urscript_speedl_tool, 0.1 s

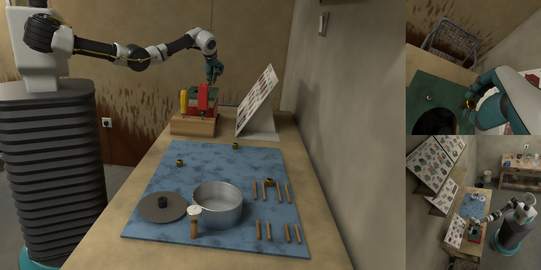R 51 314 1388, 0 100 0, 41 0 91, 14, tips 15 30 124, 24 59 125, 7 59 126, -10 43 56, -22 42 51. Base. Camera 505, 1 40 92, 100 -3 0

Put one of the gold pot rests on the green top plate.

speedl(in_tool([0.008, -0.005, 0.000, 0.00, 0.00, 0.00]), a=5)
rq_move(255)
set_thumb([0.000, 0.000, 0.000])
set_index([0.000, 0.000, 0.000])
set_middle([0.000, 0.000, 0.000])
set_ring([0.000, 0.000, 0.000])
set_little([0.000, 0.000, 0.000])
set_base([0.000, 0.000, 0.00])
